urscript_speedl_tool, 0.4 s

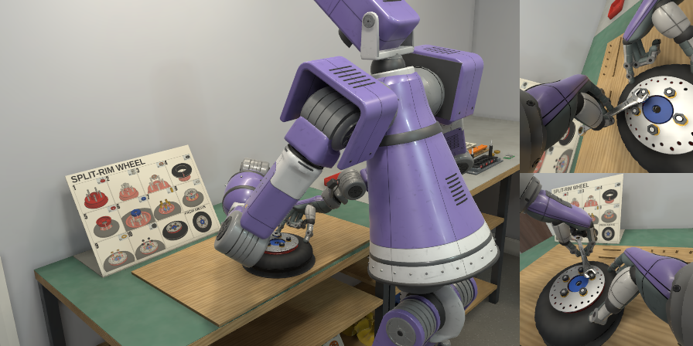R 63 645 1399, -47 76 -45, -70 -1 72, 65, tips 17 -9 123, 15 98 126, 6 43 74, -10 40 66. L -55 616 1395, -24 97 -1, -10 -4 -99, 8, tips 15 -34 124, 24 -57 125, 6 -58 125, -10 -43 55. Base. Camera 709, -1 31 95, 100 5 0

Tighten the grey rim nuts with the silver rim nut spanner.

speedl(in_tool([0.000, 0.000, 0.000, 0.00, 0.00, 0.00]), a=5) # right
rq_move(94) # right
set_thumb([-0.005, -0.002, 0.001]) # right
set_index([0.000, 0.000, 0.000]) # right
set_middle([0.000, 0.000, 0.000]) # right
set_ring([0.000, 0.000, 0.000]) # right
speedl(in_tool([0.000, 0.000, 0.000, 0.00, 0.00, 0.00]), a=5) # left
rq_move(255) # left
set_thumb([-0.003, -0.002, -0.002]) # left
set_index([0.000, 0.000, 0.000]) # left
set_middle([0.000, 0.000, 0.000]) # left
set_ring([0.000, 0.000, 0.000]) # left
set_base([0.000, 0.000, 0.000])
